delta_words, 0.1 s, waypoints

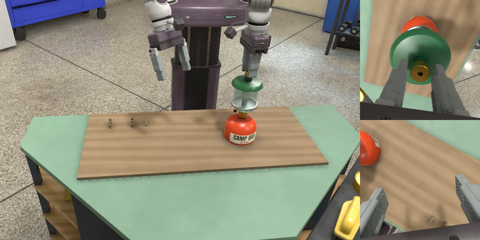R -7 433 904, 26 93 -26, -70 0 -71, 94. L 228 439 937, 0 100 1, -23 -1 97, 34. Base. Camera 711, 1 56 83, 100 -3 0

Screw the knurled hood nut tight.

R left 1 tipaway 0 L right 0 ccw 40 tipright 1 B501499500
